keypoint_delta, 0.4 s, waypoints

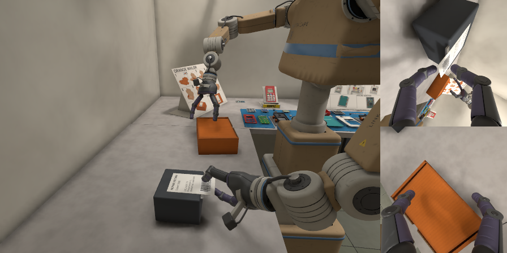R 49 296 829, -18 89 -42, -69 19 70, 113, tips 0 -65 146, 0 64 147. L 50 333 430, -53 44 72, -57 -82 8, 26, tips 0 22 146, 0 -21 146. Base. Camera 412, 0 38 93, 100 1 0

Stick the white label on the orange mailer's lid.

R500500500497501503503499497t500500500i500499500 L500500500506509498494492500t500495500i500505500 B500500500
